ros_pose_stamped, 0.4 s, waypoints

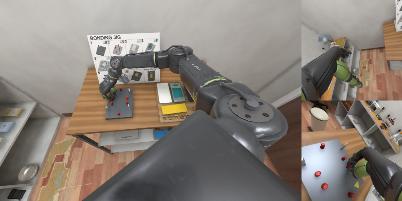R 524 -79 40, 0 0 -100, 3 100 0, 4, tips 15 36 124, 24 54 125, 6 54 126, -10 43 56, -22 42 51. L 402 370 478, 0 0 -100, -100 0 0, 96, tips 15 12 123, 21 -106 124, 4 -106 125, -13 -107 122, -28 -104 102. Base. Head -37 56. Camera 80 -41 581, 44 -33 -83, -60 -80 0
right_pose: {position: {x: 0.5239, y: -0.0794, z: 0.0403}, orientation: {x: -0.017, y: -1.000, z: 0.002, w: 0.001}}
right_gripper: {position: 0.0036}
right_thumb: {thumb_x: 0.0152, thumb_y: 0.0355, thumb_z: 0.1242}
right_index: {index_x: 0.0239, index_y: 0.0544, index_z: 0.1253}
right_middle: {middle_x: 0.0064, middle_y: 0.0540, middle_z: 0.1256}
right_ring: {ring_x: -0.0097, ring_y: 0.0426, ring_z: 0.0560}
right_little: {little_x: -0.0220, little_y: 0.0415, little_z: 0.0509}
left_pose: {position: {x: 0.4022, y: 0.3698, z: 0.4778}, orientation: {x: 0.707, y: -0.707, z: -0.001, w: 0.001}}
left_gripper: {position: 0.0960}
left_thumb: {thumb_x: 0.0151, thumb_y: 0.0120, thumb_z: 0.1231}
left_index: {index_x: 0.0211, index_y: -0.1056, index_z: 0.1242}
left_middle: {middle_x: 0.0040, middle_y: -0.1062, middle_z: 0.1253}
left_ring: {ring_x: -0.0125, ring_y: -0.1069, ring_z: 0.1215}
left_little: {little_x: -0.0281, little_y: -0.1044, little_z: 0.1022}
base: {forward: 0.0000, left: 0.0000, turn_left: 0.000}
head: {pan: -0.638, tilt: 0.981}

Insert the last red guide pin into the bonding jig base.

right_pose: {position: {x: 0.5239, y: -0.0794, z: 0.0402}, orientation: {x: -0.017, y: -1.000, z: 0.002, w: 0.002}}
right_gripper: {position: 0.0180}
right_thumb: {thumb_x: 0.0153, thumb_y: 0.0274, thumb_z: 0.1235}
right_index: {index_x: 0.0251, index_y: 0.0661, index_z: 0.1257}
right_middle: {middle_x: 0.0064, middle_y: 0.0646, middle_z: 0.1249}
right_ring: {ring_x: -0.0097, ring_y: 0.0416, ring_z: 0.0570}
right_little: {little_x: -0.0220, little_y: 0.0405, little_z: 0.0519}
left_pose: {position: {x: 0.4021, y: 0.3696, z: 0.4779}, orientation: {x: 0.707, y: -0.707, z: -0.001, w: 0.001}}
